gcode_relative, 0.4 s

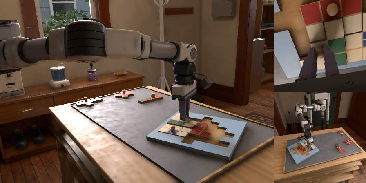R 740 -301 48, 1 0 -100, -93 -36 -1, 14. Base. Camera 146 -862 382, 55 79 -28, 81 -59 -5

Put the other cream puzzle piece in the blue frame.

G91 G1 X-0.6 Y0.5 Z-5.3 A0.0 B0.0 C0.0 S32.3
